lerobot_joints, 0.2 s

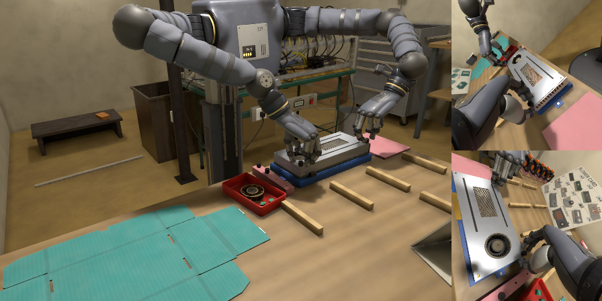R joints 104 47 -126 115 60 -33 46, 506 -136 77, -1 0 -100, 78 63 -1, 20, tips 15 29 125, 24 64 125, 6 64 125, -10 41 63, -22 40 58. L joints 89 40 -106 87 127 -57 -72, 515 119 79, 0 0 -100, 22 98 0, 21, tips 15 -29 124, 24 -64 126, 6 -64 125, -10 -41 63, -22 -40 56. Torso joints 718. Base. Camera 1061 -686 468, -78 46 -43, 53 85 -4
{"right_j1.pos": 104.0, "right_j2.pos": 46.9, "right_j3.pos": -125.8, "right_j4.pos": 114.7, "right_j5.pos": 59.9, "right_j6.pos": -32.8, "right_j7.pos": 46.2, "right_grip.pos": 21, "right_thumb_x.pos": 14.6, "right_thumb_y.pos": 29.5, "right_thumb_z.pos": 124.7, "right_index_x.pos": 24.1, "right_index_y.pos": 64.1, "right_index_z.pos": 125.4, "right_middle_x.pos": 6.2, "right_middle_y.pos": 64.4, "right_middle_z.pos": 125.5, "right_ring_x.pos": -10.3, "right_ring_y.pos": 41.0, "right_ring_z.pos": 63.4, "right_little_x.pos": -21.9, "right_little_y.pos": 39.5, "right_little_z.pos": 58.3, "left_j1.pos": 89.3, "left_j2.pos": 39.9, "left_j3.pos": -105.7, "left_j4.pos": 86.9, "left_j5.pos": 126.8, "left_j6.pos": -56.7, "left_j7.pos": -71.5, "left_grip.pos": 21, "left_thumb_x.pos": 14.8, "left_thumb_y.pos": -28.7, "left_thumb_z.pos": 124.2, "left_index_x.pos": 23.9, "left_index_y.pos": -64.5, "left_index_z.pos": 125.6, "left_middle_x.pos": 6.0, "left_middle_y.pos": -63.9, "left_middle_z.pos": 125.2, "left_ring_x.pos": -9.8, "left_ring_y.pos": -40.8, "left_ring_z.pos": 63.0, "left_little_x.pos": -21.8, "left_little_y.pos": -39.9, "left_little_z.pos": 56.5, "t1.pos": 718.1, "forward.pos": 0.0, "left.pos": 0.0, "turn_left.pos": 0.0}

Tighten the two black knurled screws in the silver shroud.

{"right_j1.pos": 108.4, "right_j2.pos": 45.0, "right_j3.pos": -131.7, "right_j4.pos": 111.1, "right_j5.pos": 77.8, "right_j6.pos": -23.5, "right_j7.pos": 22.6, "right_grip.pos": 20, "right_thumb_x.pos": 14.6, "right_thumb_y.pos": 29.0, "right_thumb_z.pos": 124.7, "right_index_x.pos": 24.1, "right_index_y.pos": 63.6, "right_index_z.pos": 125.5, "right_middle_x.pos": 6.0, "right_middle_y.pos": 64.2, "right_middle_z.pos": 125.4, "right_ring_x.pos": -10.3, "right_ring_y.pos": 41.0, "right_ring_z.pos": 65.4, "right_little_x.pos": -21.5, "right_little_y.pos": 39.3, "right_little_z.pos": 58.9, "left_j1.pos": 90.9, "left_j2.pos": 42.6, "left_j3.pos": -108.0, "left_j4.pos": 92.1, "left_j5.pos": 123.0, "left_j6.pos": -48.6, "left_j7.pos": -59.5, "left_grip.pos": 21, "left_thumb_x.pos": 14.8, "left_thumb_y.pos": -29.4, "left_thumb_z.pos": 124.1, "left_index_x.pos": 23.8, "left_index_y.pos": -64.3, "left_index_z.pos": 125.6, "left_middle_x.pos": 6.0, "left_middle_y.pos": -64.7, "left_middle_z.pos": 125.2, "left_ring_x.pos": -9.8, "left_ring_y.pos": -40.9, "left_ring_z.pos": 65.0, "left_little_x.pos": -21.8, "left_little_y.pos": -39.8, "left_little_z.pos": 58.1, "t1.pos": 717.6, "forward.pos": 0.0, "left.pos": 0.0, "turn_left.pos": 0.0}
